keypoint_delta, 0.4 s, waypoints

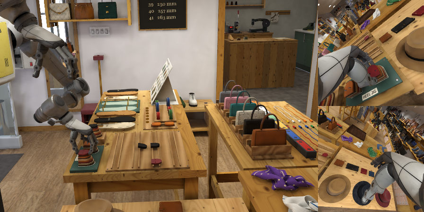R -312 184 961, 0 100 0, 98 0 -22, 104, tips 9 -10 133, 25 112 135, 7 113 135, -11 113 131. L -338 589 1298, 0 100 0, -100 0 -4, 40, tips 14 -22 134, 26 -78 136, 7 -78 135, -12 -46 61. Base. Camera 1521, -1 29 96, 100 3 0

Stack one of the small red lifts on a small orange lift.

R500500500 L500503500515500500486500499t500495499i500503499m500502499r500500500 B500500500
